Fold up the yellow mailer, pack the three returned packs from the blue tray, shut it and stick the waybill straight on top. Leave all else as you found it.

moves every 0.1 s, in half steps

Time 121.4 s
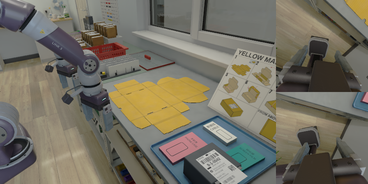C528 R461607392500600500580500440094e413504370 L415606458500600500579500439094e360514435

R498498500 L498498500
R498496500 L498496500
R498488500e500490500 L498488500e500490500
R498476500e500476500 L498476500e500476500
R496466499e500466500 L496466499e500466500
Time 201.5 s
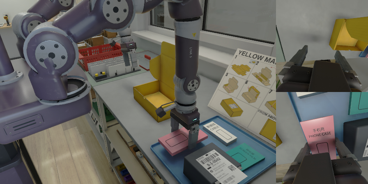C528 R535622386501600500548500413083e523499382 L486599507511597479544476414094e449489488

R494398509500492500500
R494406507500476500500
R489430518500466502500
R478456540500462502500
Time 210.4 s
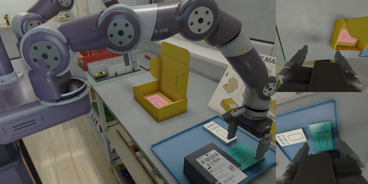C528 R582624370500600500545500411094e531518366 L486599507511597479544476414094e449489488

R499558498
R498550500
R498536500
R498520500
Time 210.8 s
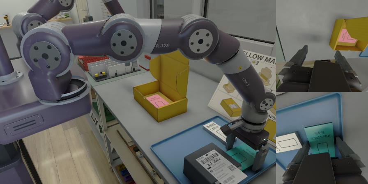C528 R583634370500600500545500411094e532528365 L486599507511597479544476414094e449489488

R498508500
hold
hold
R498496500500500500479
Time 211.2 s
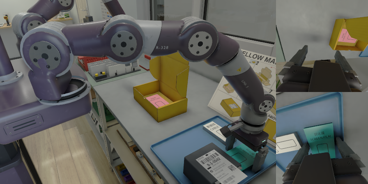C528 R583635370500600500545500411094e532529365 L486599507511597479544476414094e449489488

hold
hold
hold
R496492501
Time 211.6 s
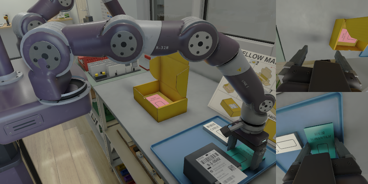C528 R583634370500600500545500411079e532529365 L486599507511597479544476414094e449489488

R495464505
R494432507500500500490
R493408511
R491394512500498502500
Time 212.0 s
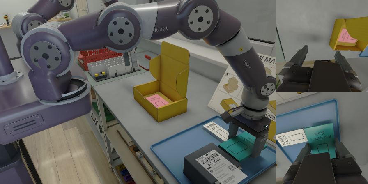C528 R582622371501600500545500411079e531517366 L486599507511597479544476414094e449489488

R487392511500486502500
R478398515500472502500
R449432531500464502500
R422468549500462502500
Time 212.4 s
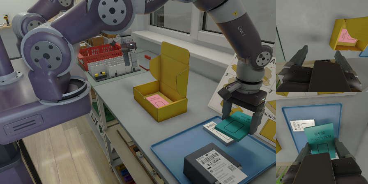C528 R574603377501600500562499422079e525498369 L486599507511597479544476414094e449489488

R409494558500464502500
R405504559501464502500
R403510558501464502500
R405510557500464500500
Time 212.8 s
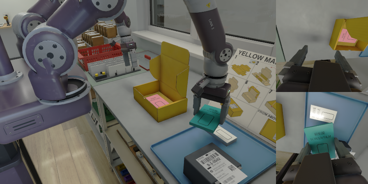C528 R555604390501600500581499441079e519489377 L486599507511597479544476414094e449489488

R405510557500462500500e477478550 Le500502500
R405510557501462502500
R405512557501464502500 L500498500500500500500
R407512559502464500500
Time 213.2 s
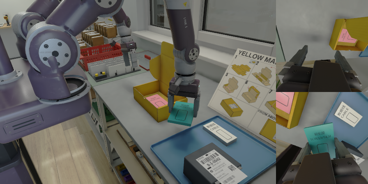C528 R535607402501600500594499465079e512485388 L486599507511597479544476414094e449489488

R412510565500464502500
R418506572500464502500
R428504583501462502500
R440502590502462500500
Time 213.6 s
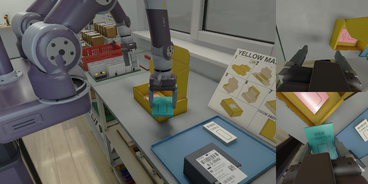C528 R519608419500600499600499492079e503485402 L486599507511597479544476414094e449489488

R449502597502462500500
R454500600502464500500
R462502604501464502500
R476504603501464502500
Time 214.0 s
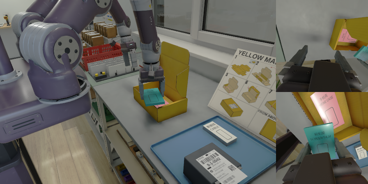C528 R510609440500600499598500519079e493488414 L486599507511597479544476414094e449489488

R504510598502462500500 L499498498
R532516595502464500500
R545518583502468500500
R548516565504476499500
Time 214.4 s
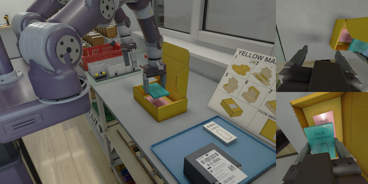C528 R517612459499600499591501542079e493500422 L486599507511597479544476414094e449489487

R530508536504486499500
R511502513
hold
hold
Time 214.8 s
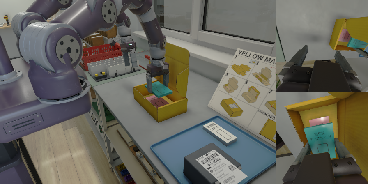C528 R519613463500600500589500546079e494505423 L486599507511597479544476414094e449489488

hold
hold
R501498496
R501498496
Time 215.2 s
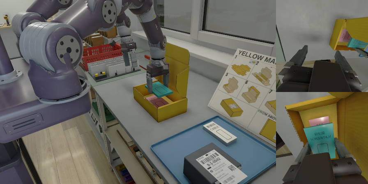C528 R520613463500600500589500546079e494505423 L486599507511597478544476414094e449489488

hold
hold
R500528498
R500558498
R501570496
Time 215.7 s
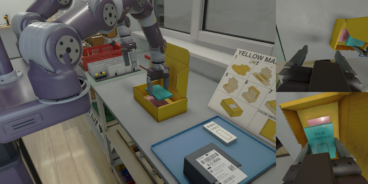C528 R520620463499600500589501546079e495510424 L486599507511597479544476414094e449489488

R500564498
R499550498
R499528498
R499512498
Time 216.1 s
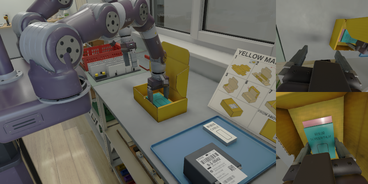C528 R520631463500600500589500546079e496519425 L486599507511597479544476414094e449489488

R499502498500500498513
hold
R499498498500500500500
hold
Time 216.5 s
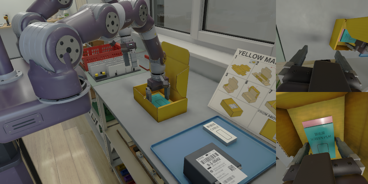C528 R520631463500600500589500546092e495520425 L486599507511597479544476414094e449489488

R500490498
R497450497
R492410492
R481396479
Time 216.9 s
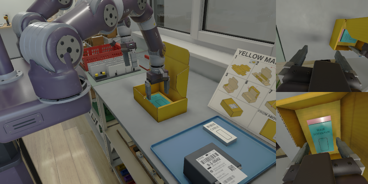C528 R519619462501600500589499546092e495511424 L486599507511597478544476414094e449489488

R469404459
R457440434
R454476410
R475494393
